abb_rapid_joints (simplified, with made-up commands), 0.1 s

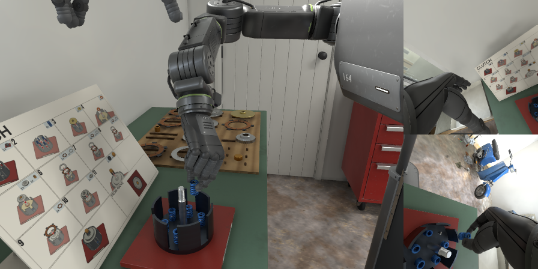R joints 95 10 -106 89 107 -43 -60, 476 116 151, 37 6 -93, -53 83 -17, 4, tips 13 28 104, 13 52 105, 6 37 54, -8 35 48, -18 35 44. L joints 144 48 -124 102 98 -68 49, 538 224 420, 0 0 -100, -100 0 0, 81, tips 13 10 103, 18 -89 104, 3 -90 105, -11 -90 102, -24 -88 86. Torso joints 792. Base. Camera 477 526 410, -4 -92 -38, -100 5 -3
T_ROB_R: MoveAbsJ [95.0,10.1,-106.4,88.6,107.5,-43.2,-60.4], v10, fine, tool0;
T_ROB_R: g_MoveTo 3.9;
T_ROB_R: Set_thumb [12.8,27.9,104.3];
T_ROB_R: Set_index [12.9,51.5,105.3];
T_ROB_R: Set_middle [5.7,37.3,54.1];
T_ROB_R: Set_ring [-8.5,35.1,48.4];
T_ROB_R: Set_little [-18.2,34.8,43.8];
T_ROB_L: MoveAbsJ [144.2,47.8,-123.7,101.9,97.6,-67.6,49.2], v10, fine, tool0;
T_ROB_L: g_MoveTo 80.6;
T_ROB_L: Set_thumb [12.6,10.4,103.3];
T_ROB_L: Set_index [17.7,-89.0,104.3];
T_ROB_L: Set_middle [3.4,-89.5,105.2];
T_ROB_L: Set_ring [-10.5,-90.1,102.1];
T_ROB_L: Set_little [-23.7,-87.9,85.7];
Set_torso [791.9];
Set_base [0.0,0.0,0.0];

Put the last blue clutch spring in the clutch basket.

T_ROB_R: MoveAbsJ [92.5,9.8,-107.8,87.8,105.7,-41.4,-61.0], v100, fine, tool0;
T_ROB_R: g_MoveTo 0.0;
T_ROB_R: Set_thumb [13.4,34.1,102.7];
T_ROB_R: Set_index [13.7,45.1,103.5];
T_ROB_R: Set_middle [5.7,37.3,54.0];
T_ROB_R: Set_ring [-8.8,34.5,49.2];
T_ROB_R: Set_little [-17.9,34.8,43.7];
Set_base [0.1,-0.1,0.0];
